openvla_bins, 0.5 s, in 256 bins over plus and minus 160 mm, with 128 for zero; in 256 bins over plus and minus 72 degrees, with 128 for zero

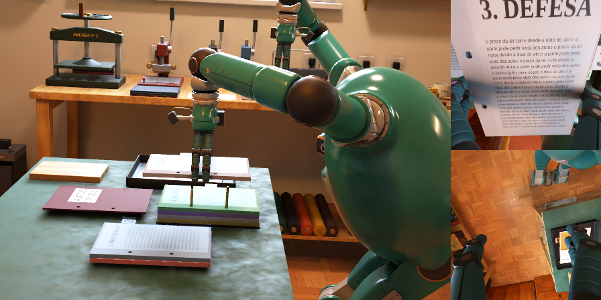R 176 -234 1965, -5 97 25, -21 23 -95, 126, tips 0 -75 146, 12 74 147, -12 74 147. L -46 43 1453, -1 97 24, 7 -24 97, 126, tips 0 91 135, 12 -89 136, -12 -87 138. Base. Camera 538, 5 -97 -25

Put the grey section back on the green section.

128 128 128 128 128 128 255 128 128 128 128 128 128 128 128 128 148 132 177 128 129 128 255 128 129 128 128 128 128 128 127 128 128 128 128
